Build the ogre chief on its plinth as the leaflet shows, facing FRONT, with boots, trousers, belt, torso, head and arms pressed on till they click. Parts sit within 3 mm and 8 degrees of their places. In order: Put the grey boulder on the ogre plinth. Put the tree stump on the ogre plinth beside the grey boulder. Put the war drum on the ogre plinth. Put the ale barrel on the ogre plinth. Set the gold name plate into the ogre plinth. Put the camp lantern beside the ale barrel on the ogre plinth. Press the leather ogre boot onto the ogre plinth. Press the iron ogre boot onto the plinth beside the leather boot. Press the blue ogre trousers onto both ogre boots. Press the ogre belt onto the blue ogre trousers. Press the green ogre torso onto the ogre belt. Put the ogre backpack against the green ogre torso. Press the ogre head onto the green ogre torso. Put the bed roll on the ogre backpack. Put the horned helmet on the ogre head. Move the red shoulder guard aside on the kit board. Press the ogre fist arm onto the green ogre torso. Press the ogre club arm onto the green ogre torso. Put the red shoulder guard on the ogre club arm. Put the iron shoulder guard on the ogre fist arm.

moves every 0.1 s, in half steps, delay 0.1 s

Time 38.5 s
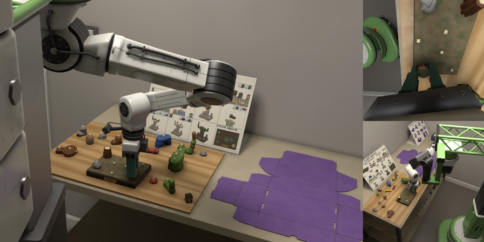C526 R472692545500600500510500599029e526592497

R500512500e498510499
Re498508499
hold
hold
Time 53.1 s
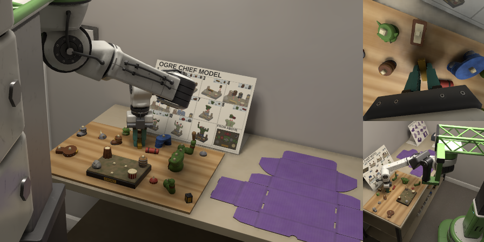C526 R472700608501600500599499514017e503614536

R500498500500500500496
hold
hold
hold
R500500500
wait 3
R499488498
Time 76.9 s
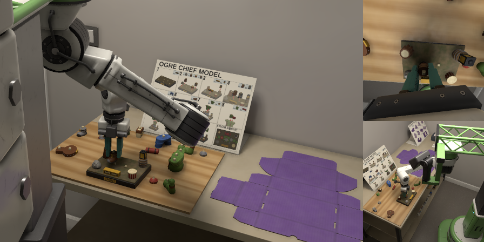C526 R455687562499600499599501490027e511624501

hold
R500500500
R500500500
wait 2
R500504500500500500490
R500510500
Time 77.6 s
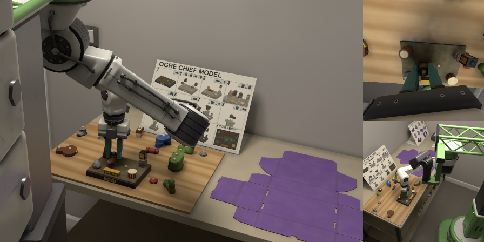C526 R455688562499600499599501490027e511624501

R500512500
R500514500
R501518498
R499520498
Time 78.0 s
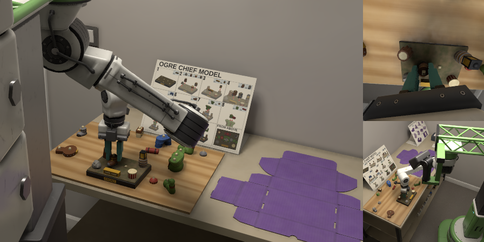C526 R455690562499600499599501490027e510625501

R500518500
R500520500
R500522500
hold
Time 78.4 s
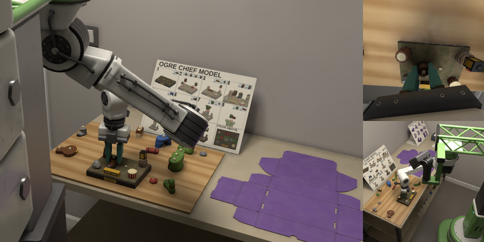C526 R455692562499600500599501490027e510625501

R500522500499498498500
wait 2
R500514500
R500506500
R500500500e497504497
R500496500
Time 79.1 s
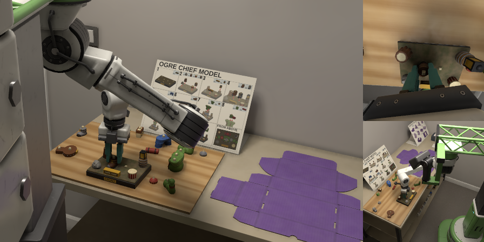C526 R455692562499600499599501490027e510625501

hold
hold
R500496500499500498518
hold
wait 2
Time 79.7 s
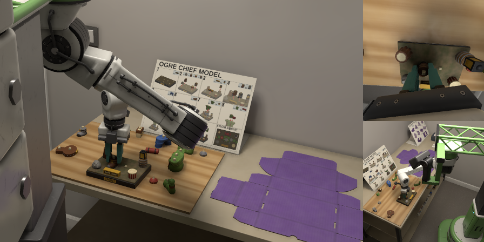C526 R455692562499600499599501490027e510625500

hold
hold
hold
hold
R500486500
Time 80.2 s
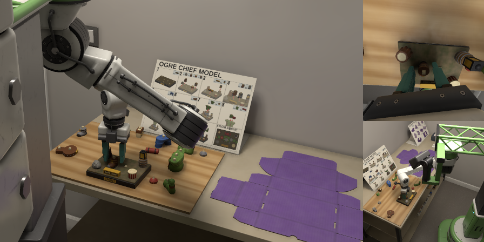C526 R455691562500600499599500490045e510625501

R497470503
R484458523500508500500
R470454548500518500500
R456468566500524500500
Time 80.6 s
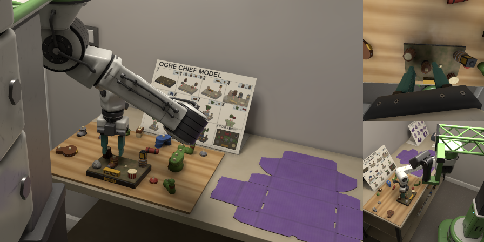C526 R453684566500600499599500486045e510624504

R450488579502526499500
R447498584502526499500e448524581
R449502583500526500500
R449502583500528500500
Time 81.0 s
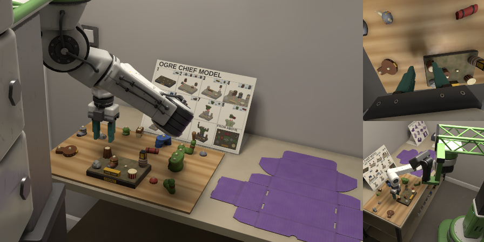C526 R442682582500600499594500467045e501628521

R447502584502528499500
R447502584502528499500
R449502583502528499500
R449502583502528499500
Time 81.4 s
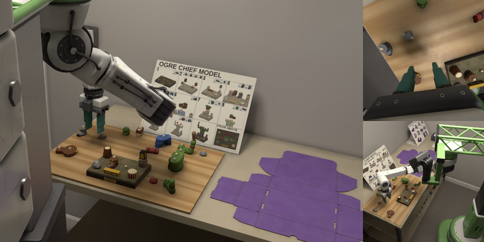C526 R431682600500600499586499448045e489628538

R449502585502526499500
R451502585504526499500
R453504578504526499500
R463516560502520499500
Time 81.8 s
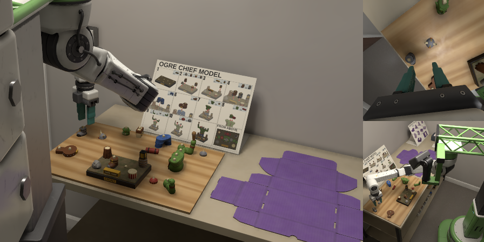C526 R422683615500600499575499434045e475625553

R477528542502514501500
R490530522
R498522509
R501512502502500499500
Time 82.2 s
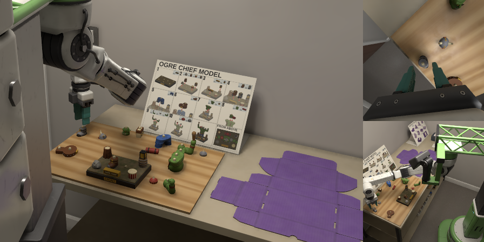C526 R416688625500600499568500426045e466623559

hold
hold
hold
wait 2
R502508501
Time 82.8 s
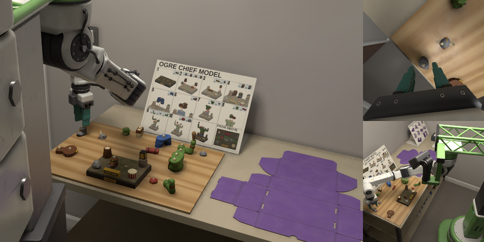C526 R416689625500600500568500426045e465623559

R502520501
R500532500
R498538501500498500500
R500532500
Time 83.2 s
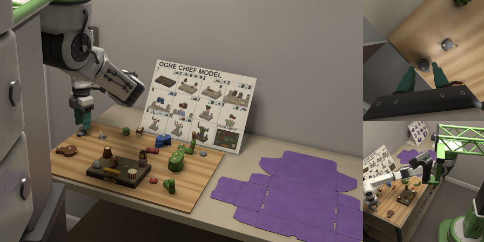C526 R416694625500600500568500427045e464624559

R500520500
hold
R500502500
hold
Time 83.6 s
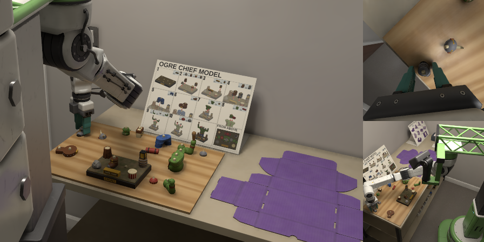C526 R416698625500600500568500427045e463625558

hold
R499500498500500500496
hold
R500498500
R500498500500500500496
hold
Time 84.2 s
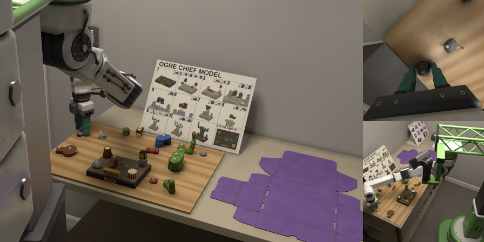C526 R416698625500600500568500427041e463626558

R500500500500500500496
hold
R500498500500500500496
hold
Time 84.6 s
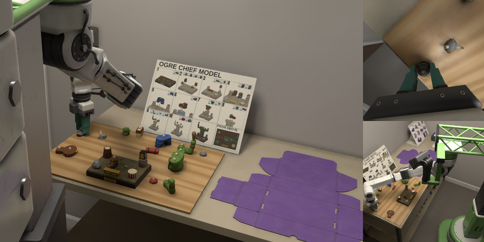C526 R416698625500600500568500427034e463626558

R500500500500500500496
hold
R500500500500500500496
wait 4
R501490498
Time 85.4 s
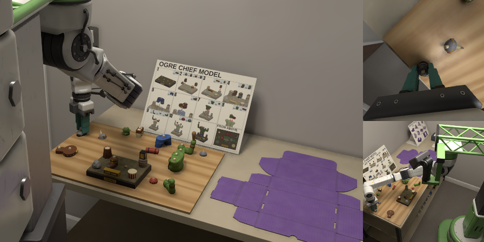C526 R416698625500600500568500427027e463625559

R503478495
R512466484500498500500
R522460469500494500500e539508475
R533464455500492500500
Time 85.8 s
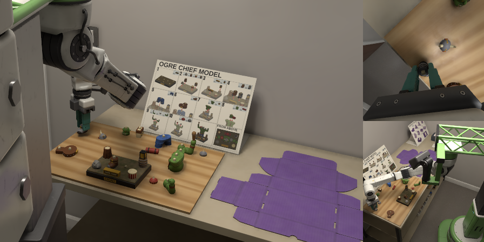C526 R418693623500600500569500428027e466625558

R539474447498492501500
R542480444498492501500
R542480442498492501500
R542480442498490499500
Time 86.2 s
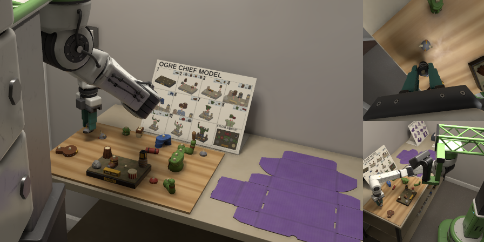C526 R426687612500600500573500432027e477628548

R542480442499490498500
R542480442500492500500
R542480442498492501500
R542482444498490501500
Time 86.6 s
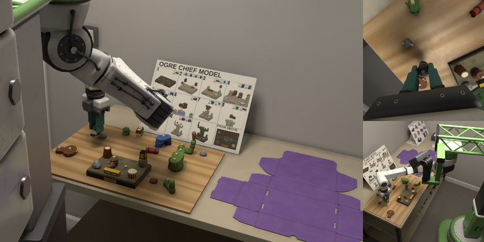C526 R435683600500600501578500437027e487630538

R542482444498490501500e554480458
R542480442498492501500e555474459
R542480442498492499500
R542480442498492499500
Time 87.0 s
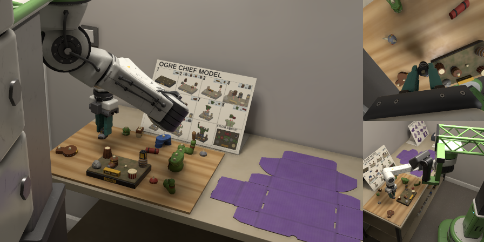C526 R443679587500600500582500442027e498627528

R542480444500492500500
R542480444500490500500
R542482442498490501500e542472444
R542486442498492501500e547458447
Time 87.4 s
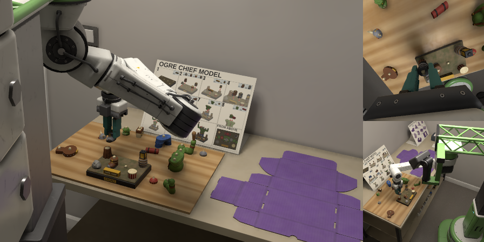C526 R451675577500600500585500447027e506625515

R544490442498492501500
R542500442500492500500
R539514447500492500500
R532534458500492500500
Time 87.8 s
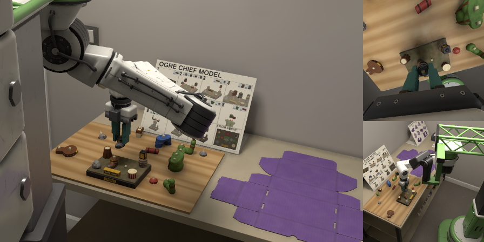C526 R461674563500600500588500453027e515618502

R521550471
R511554487498498501500
R503546497
R500530500
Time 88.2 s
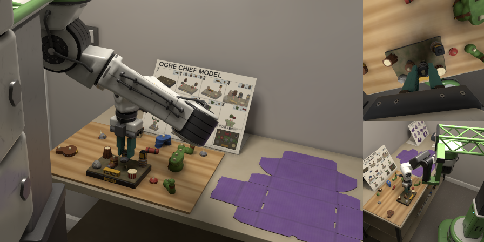C526 R465684558500600499590500456027e515618492

R500516500
R500506500
R500502500
hold
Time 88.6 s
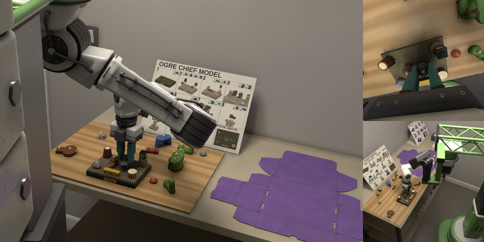C526 R465688558500600499590500456027e514620492

R500500500
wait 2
R500506500501500498490
R500510500501498498500
R499512498
R500514500
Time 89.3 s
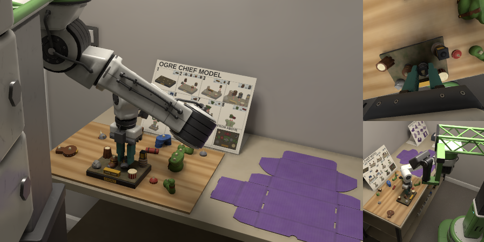C526 R465689558501600500590499457027e514620492

R500518500e492512494
R498520501
R500518500
R500522500
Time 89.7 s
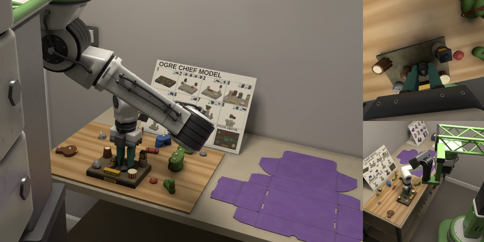C526 R465692558501600500590499457027e513622491

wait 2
R500514500
R500506500
R500502500
R500498500
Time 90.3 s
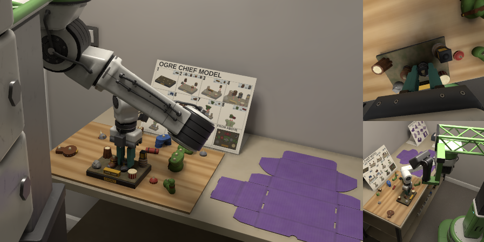C526 R465692558501600500590499457027e513622492

R500496500
hold
hold
R500496500500500500510
R500496500500500500507
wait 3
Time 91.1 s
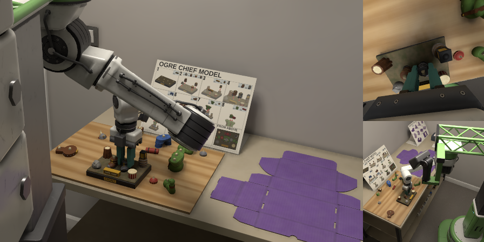C526 R465692558501600500590499457030e513622492

hold
hold
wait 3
R500488500
R500474500
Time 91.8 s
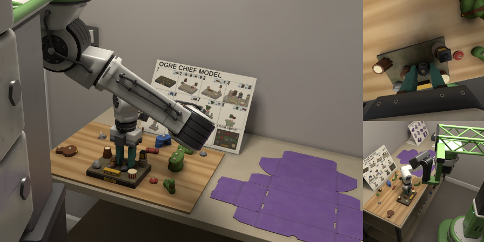C526 R465691558501600500590499457034e513621492

R498468499
R498470499
R500482500
hold
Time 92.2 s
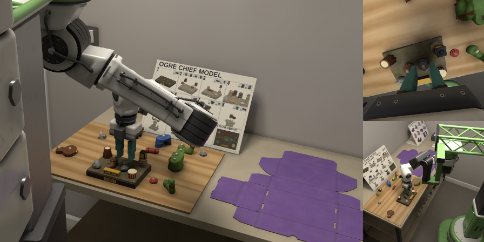C526 R465685558501600500590499457034e515619492

hold
R500484500500500500522
R502468501500502500500
R511450516500506500500e506488513
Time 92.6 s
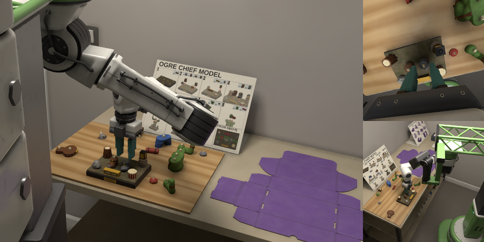C526 R465683558501600500590499457034e515618493

R519440536500510500500e507486525
R531456560500516500500
R543480577500522500500
R547500586500522500500
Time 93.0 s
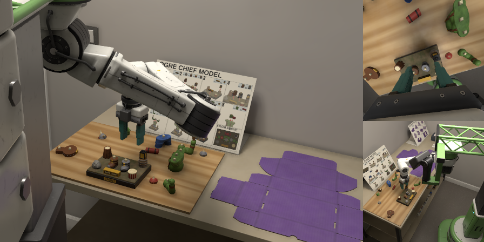C526 R471673567501600500586499448056e517615498

R547510586500522500500
R547516586500522500500
R549516586502524499500
R549516586502524499500
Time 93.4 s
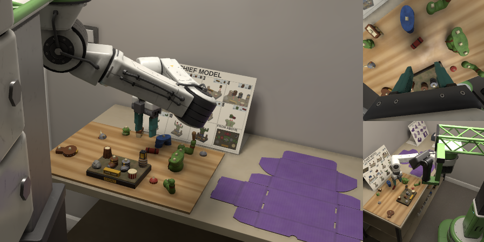C526 R481675586500600499576499435056e515614510

R547516586502522499500
R547518584502522499500
R545520579502520499500
R534528561502516499500
